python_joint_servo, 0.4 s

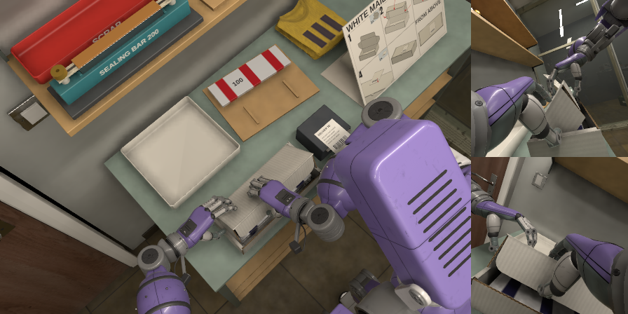R joints 90 21 -99 128 4 -99 104, 433 44 128, 37 14 -92, 93 0 37, 54, tips 15 12 124, 21 80 126, 4 82 125, -12 79 121. L joints 78 52 -76 73 -20 67 91, 469 139 110, -19 -68 -71, -23 73 -64, 61, tips 16 -9 121, 21 -85 125, 4 -85 125, -12 -85 122. Torso joints 456. Base. Camera 184 260 1199, 34 -22 -92, -69 -72 -8
right.servo_j([1.574, 0.372, -1.726, 2.232, 0.069, -1.734, 1.819])
right.gripper.move(0.054)
right.move_thumb(0.015, 0.012, 0.124)
right.move_index(0.021, 0.080, 0.126)
right.move_middle(0.004, 0.082, 0.125)
right.move_ring(-0.012, 0.079, 0.121)
left.servo_j([1.361, 0.900, -1.333, 1.267, -0.348, 1.174, 1.581])
left.gripper.move(0.061)
left.move_thumb(0.016, -0.009, 0.121)
left.move_index(0.021, -0.085, 0.125)
left.move_middle(0.004, -0.085, 0.125)
left.move_ring(-0.012, -0.085, 0.122)
torso.move(0.456)
base.move(0.000, 0.000, 0.000)

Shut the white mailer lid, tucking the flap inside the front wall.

right.servo_j([1.522, 0.346, -1.838, 2.211, -0.144, -1.780, 1.867])
right.gripper.move(0.039)
right.move_thumb(0.015, 0.016, 0.124)
right.move_ring(-0.012, 0.078, 0.121)
left.servo_j([1.353, 0.894, -1.334, 1.258, -0.348, 1.175, 1.569])
left.gripper.move(0.073)
left.move_thumb(0.013, 0.003, 0.121)
left.move_index(0.021, -0.084, 0.125)
left.move_ring(-0.012, -0.086, 0.122)
